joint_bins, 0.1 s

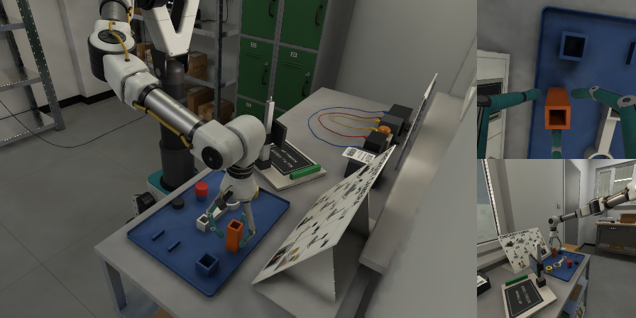R joints 73 40 -86 45 -95 75 23, 665 -370 798, 0 -1 -100, -95 31 0, 53, tips 0 -33 199, 28 16 199, -29 17 200. Torso joints 397. Base. Camera 995 -804 1407, -50 65 -56, 77 64 6

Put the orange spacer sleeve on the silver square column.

128 128 128 128 128 128 128 69 128 130 128 126 127 128 130 127 128 128 128 128 128
